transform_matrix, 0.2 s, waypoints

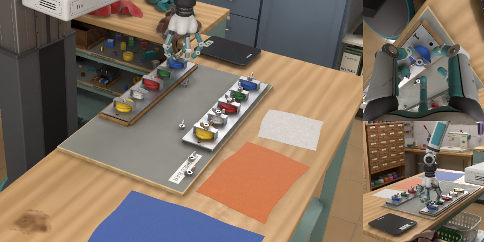R 387 219 78, 0 0 -100, 100 -1 0, 72, tips 0 -44 147, 41 -13 147, 26 35 147, -26 35 147, -41 -13 147. Camera 1429 -1388 997, -45 72 -53, 82 57 7
matrix: 0.007 1.000 0.000 0.387 1.000 -0.007 -0.002 0.219 -0.002 0.000 -1.000 0.078; gripper: 0.072; thumb: 0.000 -0.044 0.147; index: 0.041 -0.013 0.147; middle: 0.026 0.035 0.147; ring: -0.026 0.035 0.147; little: -0.041 -0.013 0.147

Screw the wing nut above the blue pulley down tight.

matrix: -0.132 0.991 -0.001 0.414 0.991 0.132 -0.002 0.241 -0.002 -0.001 -1.000 0.079; index: 0.042 -0.014 0.147; middle: 0.026 0.036 0.147; ring: -0.026 0.036 0.147; little: -0.042 -0.013 0.147
